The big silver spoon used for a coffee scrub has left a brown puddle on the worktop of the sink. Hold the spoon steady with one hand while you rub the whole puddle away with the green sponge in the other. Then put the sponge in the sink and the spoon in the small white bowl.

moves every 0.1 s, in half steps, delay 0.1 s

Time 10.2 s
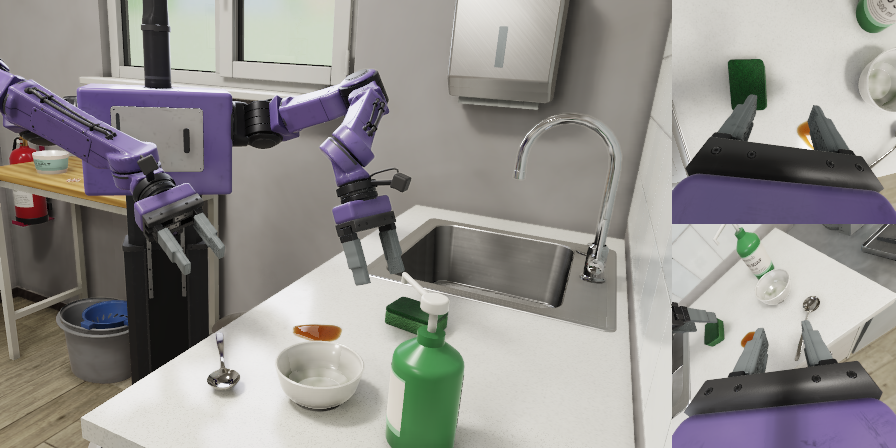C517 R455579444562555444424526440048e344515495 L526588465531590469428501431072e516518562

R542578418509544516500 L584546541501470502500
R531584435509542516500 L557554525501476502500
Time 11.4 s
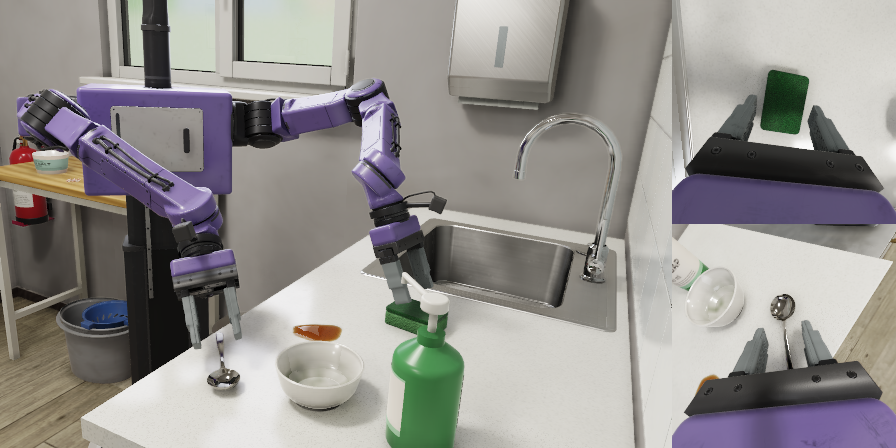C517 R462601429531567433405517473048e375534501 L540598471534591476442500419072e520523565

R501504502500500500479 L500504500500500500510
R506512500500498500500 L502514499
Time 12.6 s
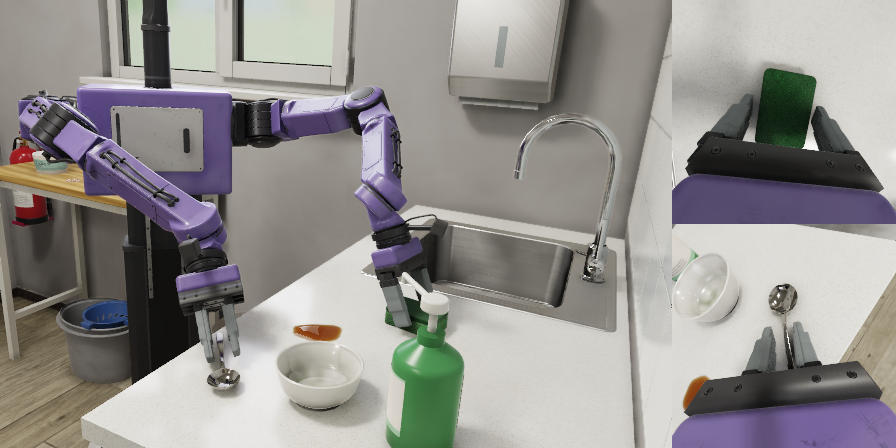C517 R464608429532567433405517473027e378540502 L541608470534591475441500419082e519527562

R500500500500500500473 L500500500500500500460
L500502500500500500460
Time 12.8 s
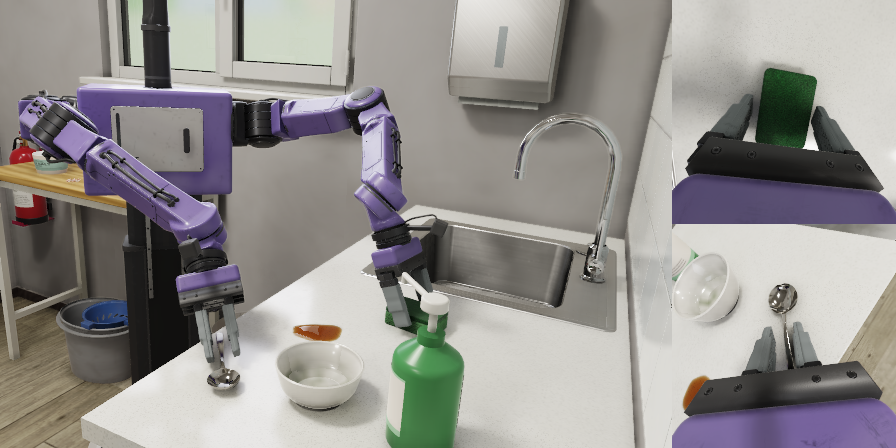C517 R464608429532567433405517473027e378540502 L541608470534591475441500419082e519527562

L500502500500500500463
hold
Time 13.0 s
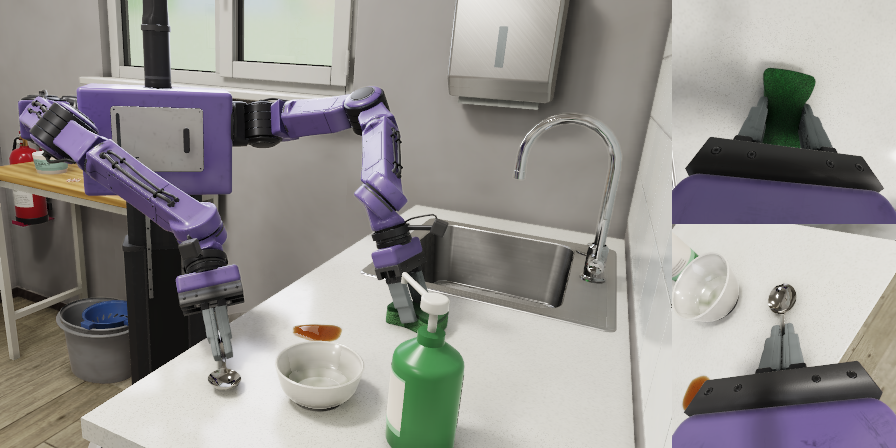C517 R464608429532567433405517473005e378540502 L541607470534591475441500419036e519527562

L500504500
L500500500
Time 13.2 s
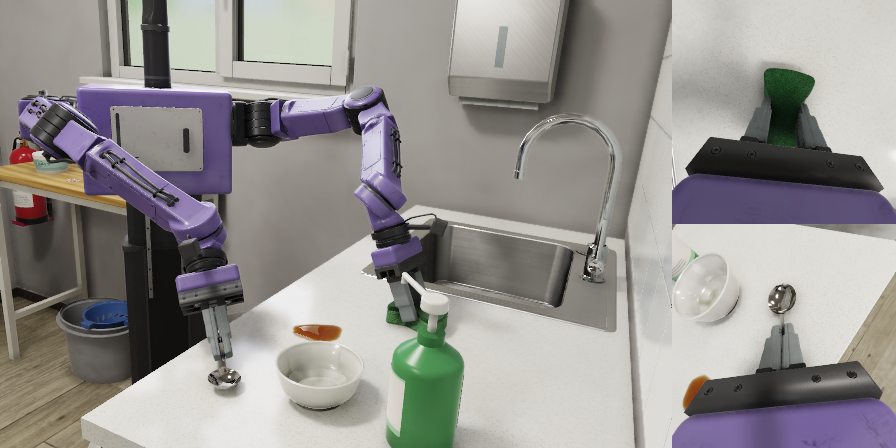C517 R464608429532567433405517473005e378540502 L541607470534591475441500419035e519527562

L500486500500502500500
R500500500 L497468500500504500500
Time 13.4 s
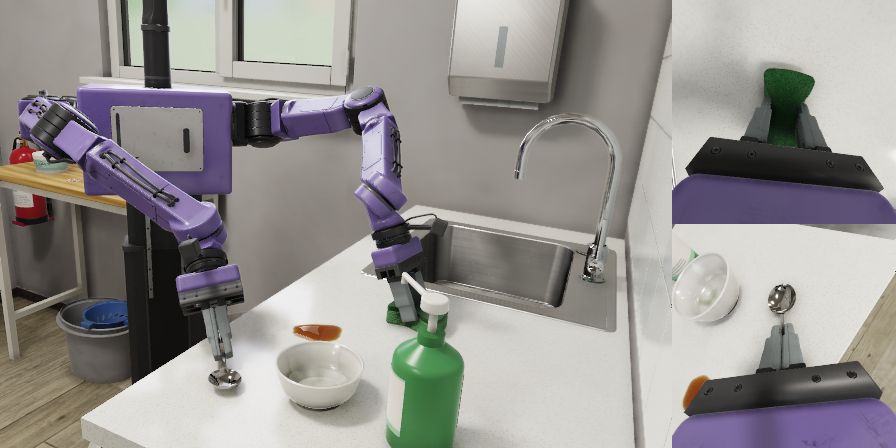C517 R464608429531567433405517473005e378540502 L541607470534591475441500419035e519527562

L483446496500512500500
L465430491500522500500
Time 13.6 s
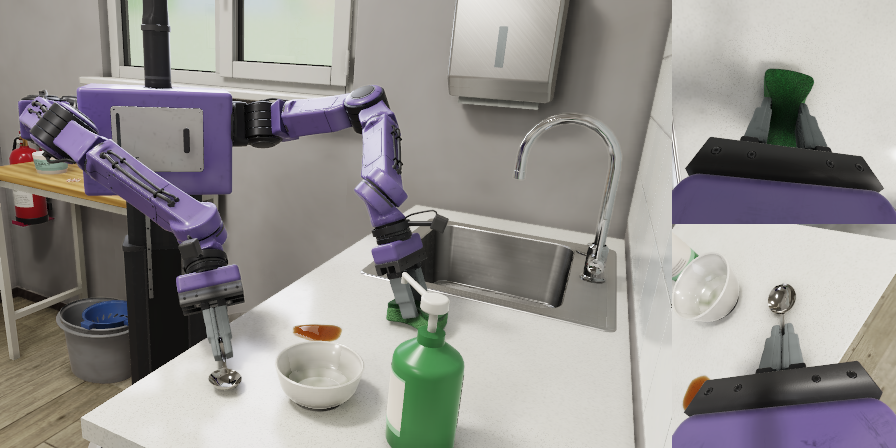C517 R465608429531567433405517473005e378540502 L541605470534591475440500420035e519526562

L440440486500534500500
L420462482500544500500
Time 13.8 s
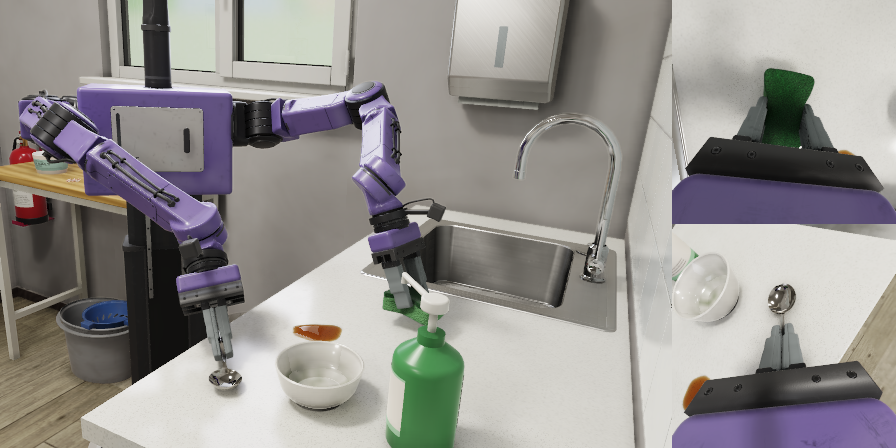C517 R465608429531567433405517473005e378540502 L538599469532591473435500424048e520524564

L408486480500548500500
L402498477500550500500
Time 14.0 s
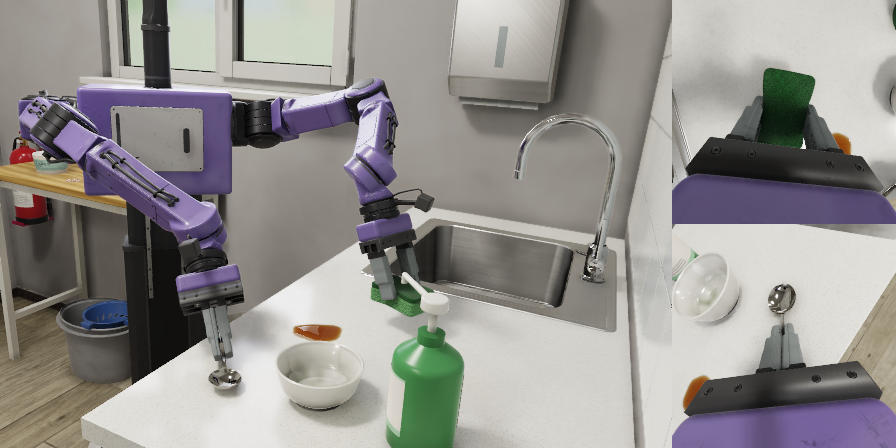C517 R464608429531567433405517473005e378540502 L532596468529591469426500433056e520523565

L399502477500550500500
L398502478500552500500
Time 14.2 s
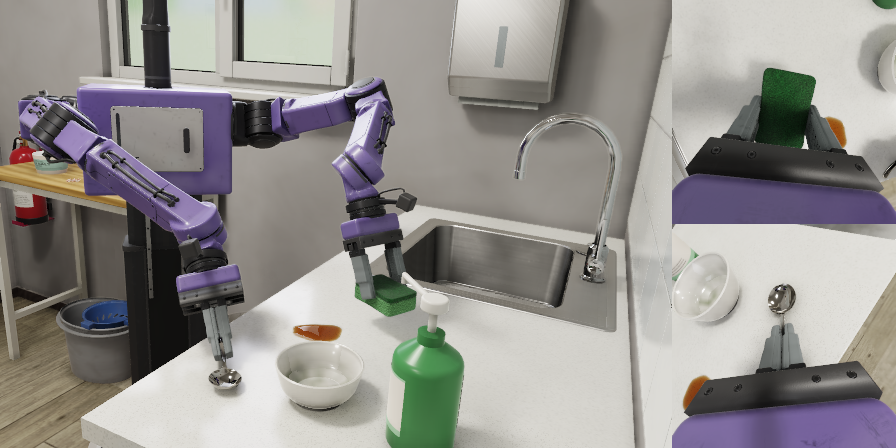C517 R464608429531567433405517473005e378540502 L524596466524591465418500443061e519522565

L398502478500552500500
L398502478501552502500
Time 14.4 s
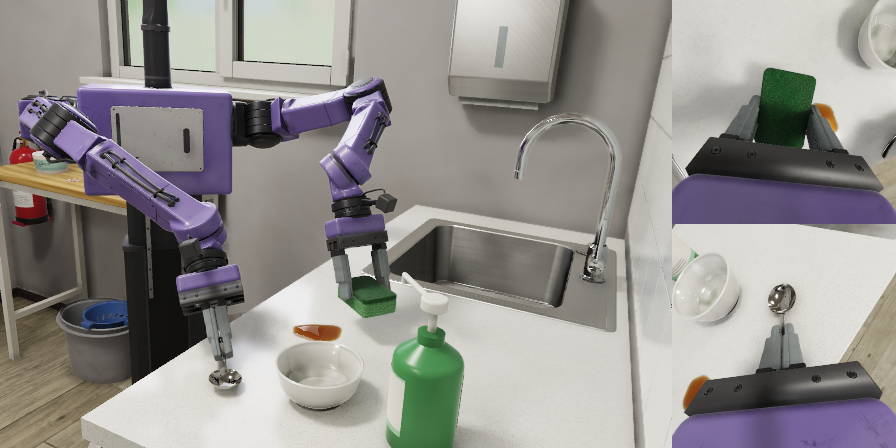C517 R464608429531567433405517473005e378540502 L516596464519590462410501456063e519522564

L398502478501552502500
L399502479500552500500
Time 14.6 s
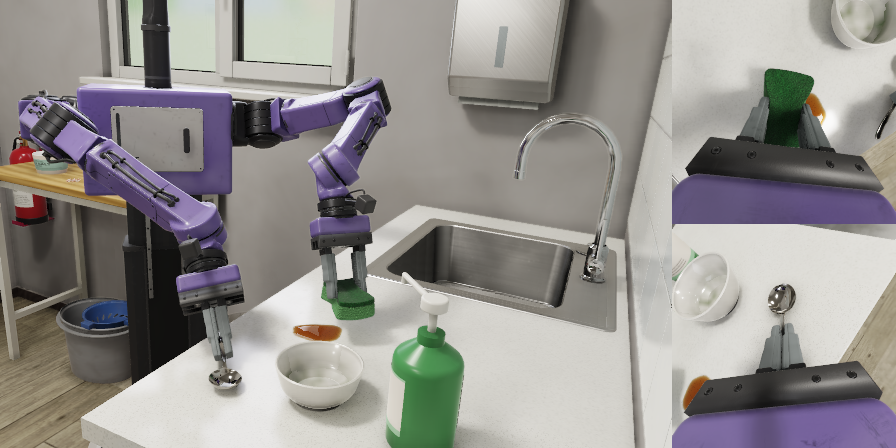C517 R464608429531567433405517473005e378540502 L508596462513591460405501469035e518522563

L403502481500550500500
L410504483500546500500
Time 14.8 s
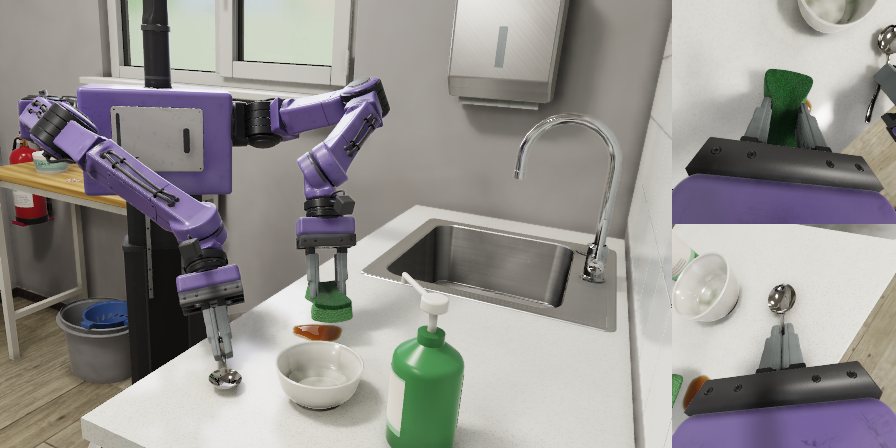C517 R464608429531567433405517473005e378540502 L499597461508591459401501483035e517522561

L427502487498536501500
L445500489498526501500
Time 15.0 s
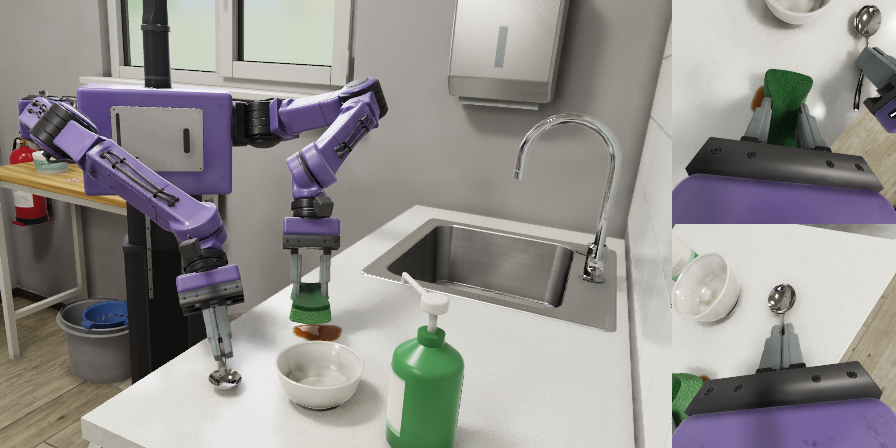C517 R464608429531567433405517473005e378540502 L492597459502591458400501496035e516522559

L469502495498516501500
L485500498
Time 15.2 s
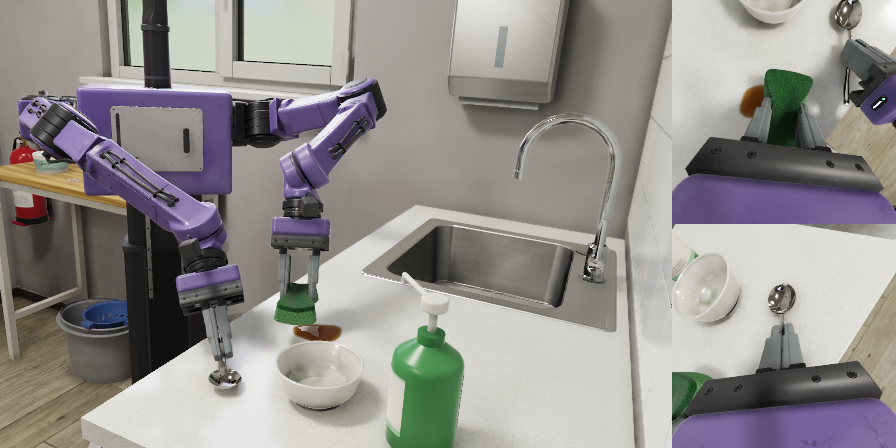C517 R464608429532567433405517473005e378540502 L488597458499591458400500503035e515522558

hold
hold
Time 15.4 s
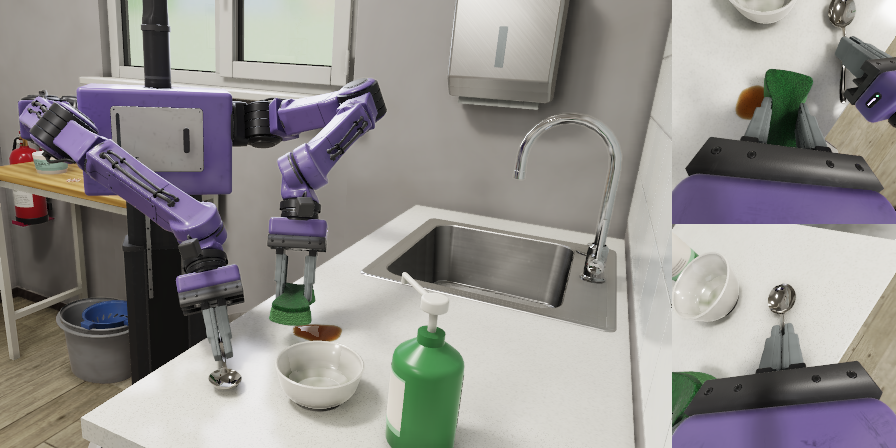C517 R464608429531567433405517473005e378540502 L487597458498590457400500505035e515522557

hold
R500496500 L500510500
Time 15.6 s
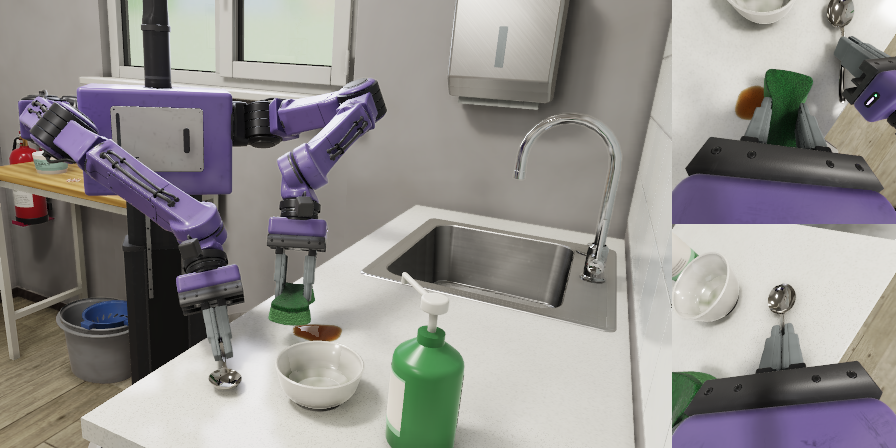C517 R464608429531567433405517473005e378540502 L487597458498590457400500505035e515523557

R500492500 L500524500
R500490500 L500544500
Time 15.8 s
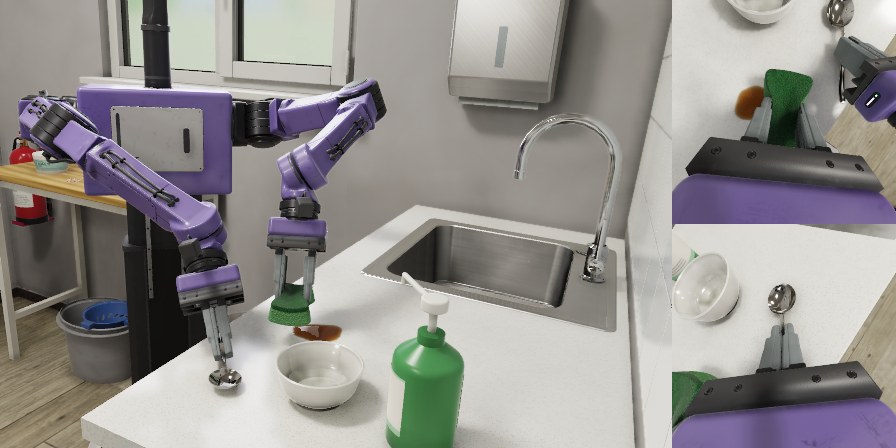C517 R464607429531567433405517473005e378540502 L487598458498590457400500505035e515523557

L500556500
L500556500
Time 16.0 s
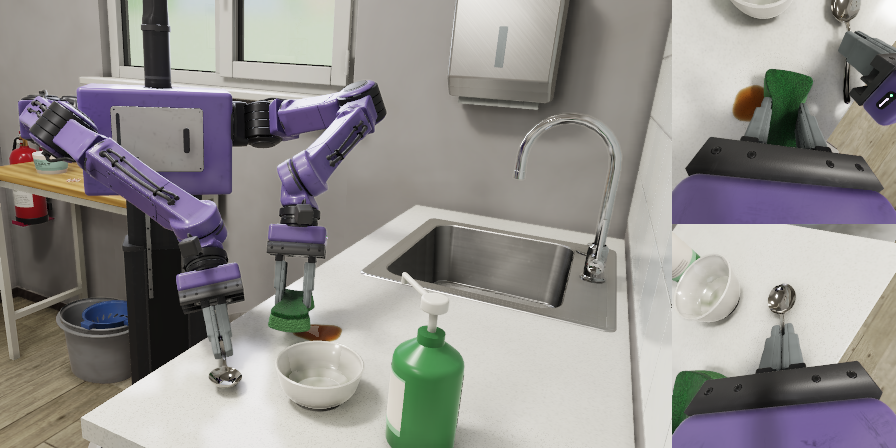C517 R464607429531567433405517473005e378539502 L487601458498590457400500505035e515524557

L502544499
L514528488
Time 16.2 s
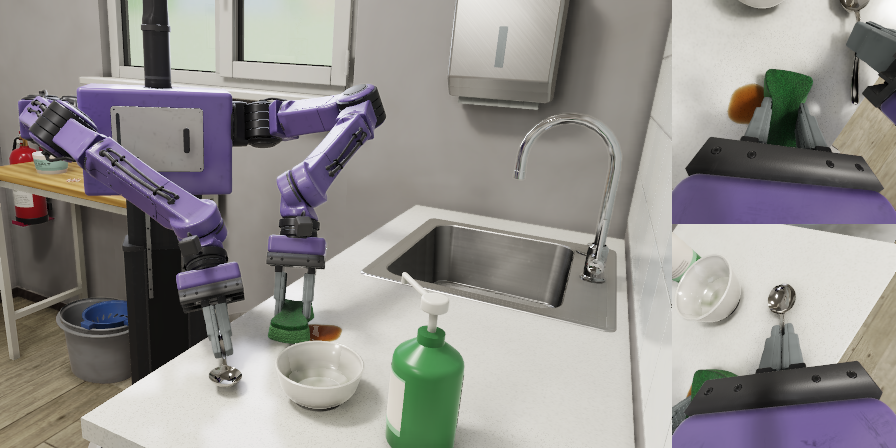C517 R465607429531567433405517473005e378539502 L487606458498590457400500505035e515526555

L533516477
L563512474
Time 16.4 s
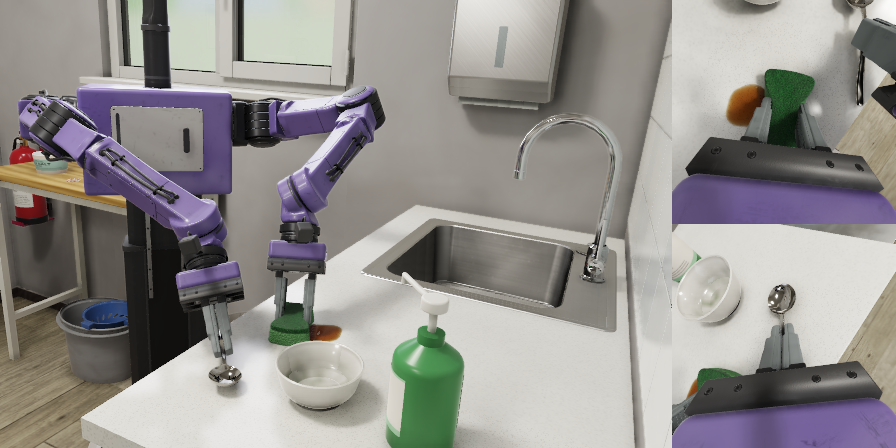C517 R464606430532567433405517473005e378539502 L488607457498590457400500505035e515527555

L589508475
L604508491
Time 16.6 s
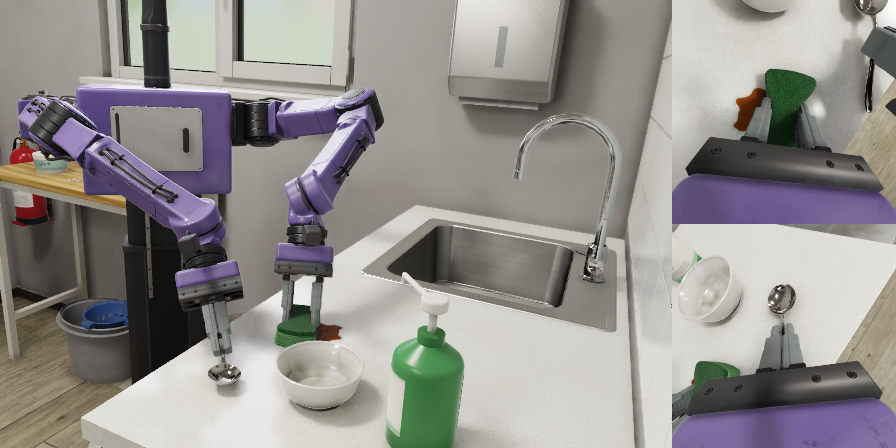C517 R464606430532567433405517473005e378539502 L492608455498590457400500506035e515528554

L600508508
L573506526
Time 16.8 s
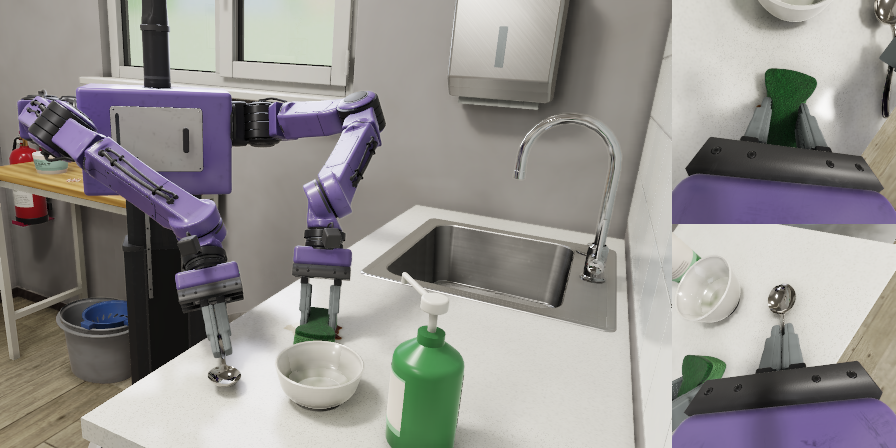C517 R464607429532567433405517473005e378539502 L500608454497590457400500506035e516529555

L540506537502500499500
L493506538
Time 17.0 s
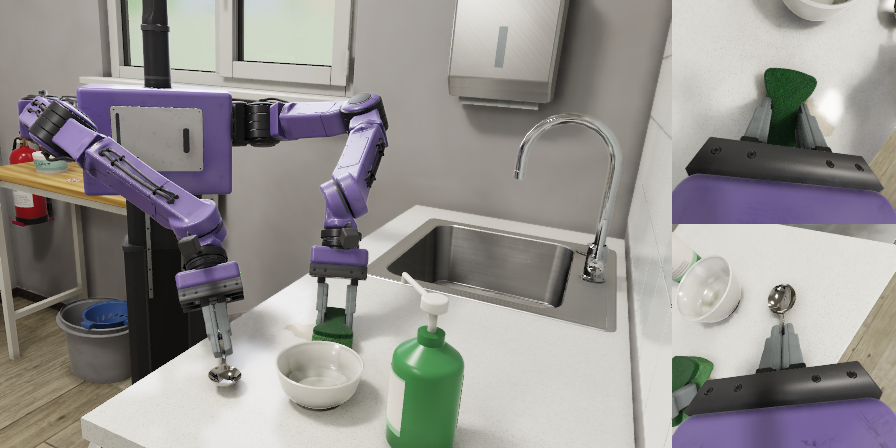C517 R464606429532567433405517473005e378539502 L506608456497590457400500506035e517530557

L452506537
L419506526
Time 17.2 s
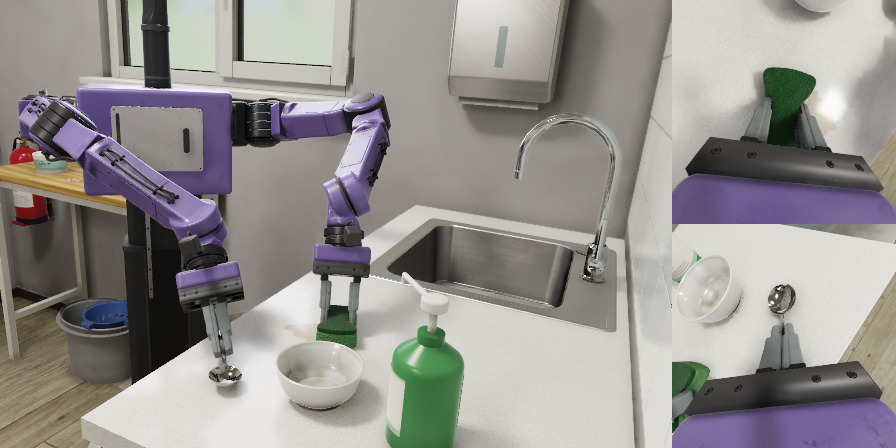C517 R465607429532567433405517473005e378539502 L505608459498590457400500506035e519530560

L400504513
L404504494
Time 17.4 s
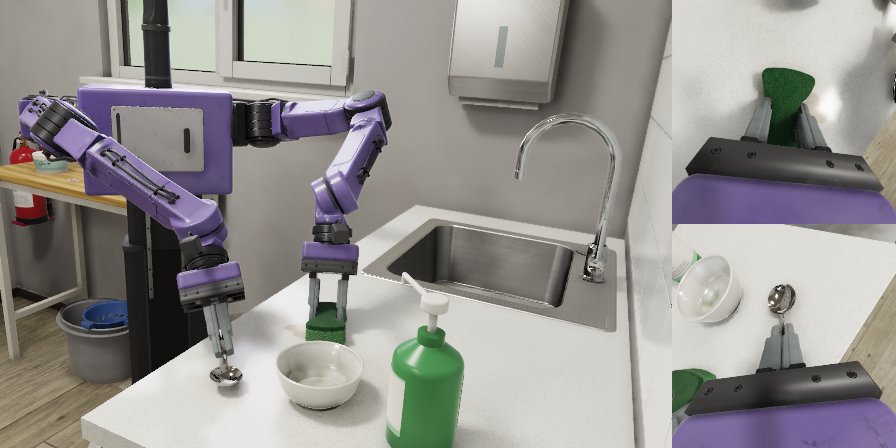C517 R465607430531567433405517473005e378539502 L499608461498590457400501505035e519529561

L425506478
L465506467
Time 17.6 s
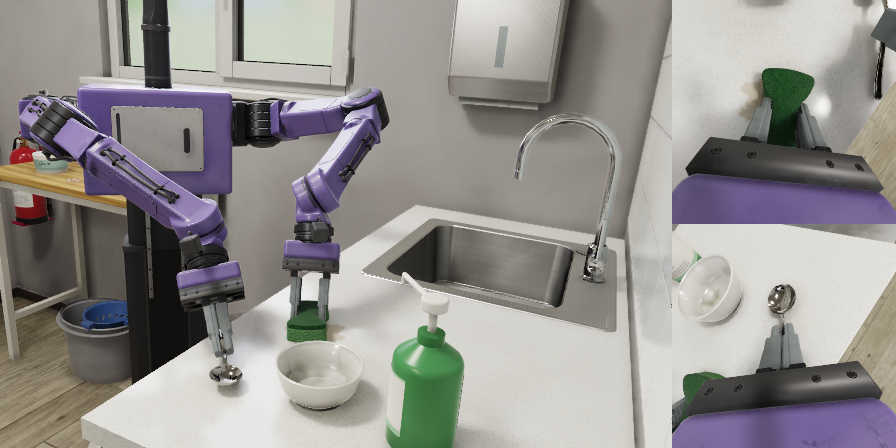C517 R465606430532567433405517473005e378539502 L492608460498590457400501505035e518528559

R502500499 L507506462501500502500
L550504466
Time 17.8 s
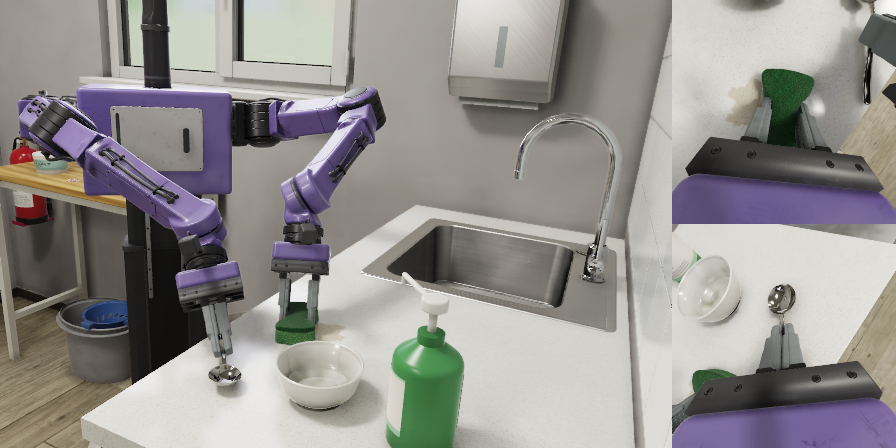C517 R464606430532567433405517473005e378539502 L489608458498590457400501505035e516527556

L581504474
R502502499 L598506491
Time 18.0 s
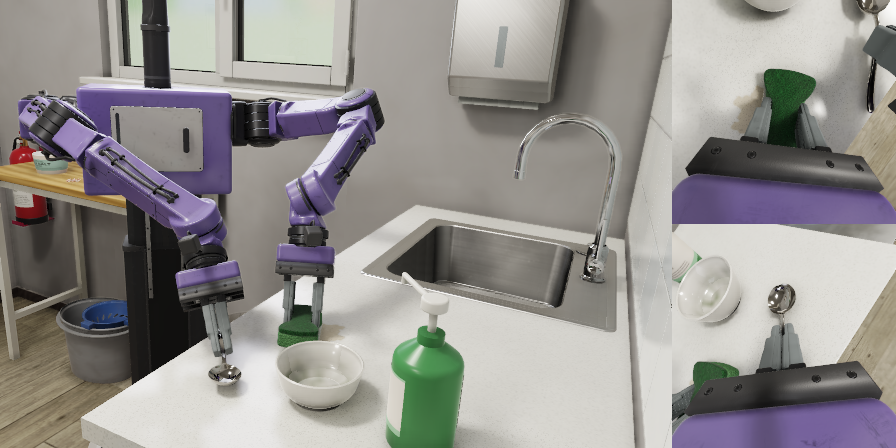C517 R464606430532567433405517473005e378539502 L492608455498590457400500506035e515528554

L599506509
L575506525
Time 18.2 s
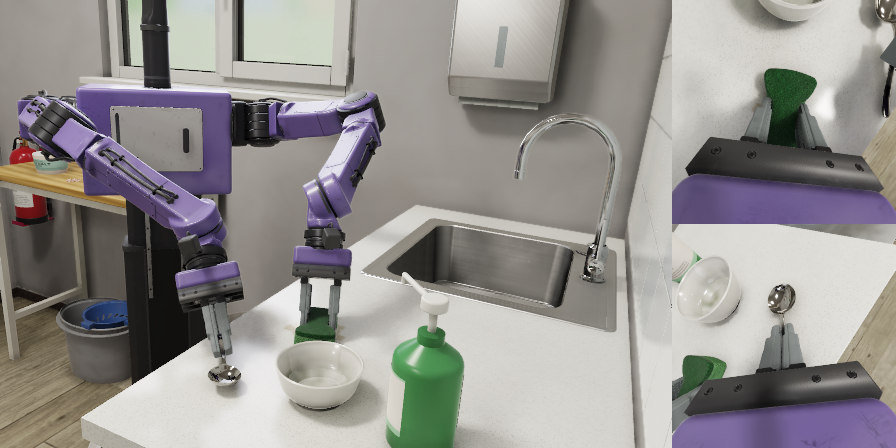C517 R464606429532567433405517473005e378539502 L500608454498590457400500506035e515530555

L540506537
R500500500 L492506539
